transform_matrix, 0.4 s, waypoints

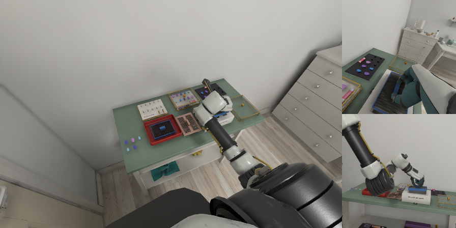R 441 -506 103, 40 -9 -91, -8 -100 6, 16, tips 16 24 124, 15 65 125, 7 45 65, -10 43 57, -22 41 53. Base. Camera 66 -40 691, 57 -29 -77, -45 -89 0
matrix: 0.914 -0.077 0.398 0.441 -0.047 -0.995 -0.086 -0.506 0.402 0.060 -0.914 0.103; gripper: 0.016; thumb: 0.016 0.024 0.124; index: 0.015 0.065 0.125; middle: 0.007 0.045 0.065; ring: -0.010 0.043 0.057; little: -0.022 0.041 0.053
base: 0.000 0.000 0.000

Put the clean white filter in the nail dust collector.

matrix: 0.914 -0.060 0.402 0.443 -0.026 -0.996 -0.089 -0.504 0.406 0.070 -0.911 0.089; gripper: 0.000; thumb: 0.016 0.031 0.123; index: 0.016 0.059 0.124; middle: 0.007 0.045 0.064; little: -0.021 0.041 0.053
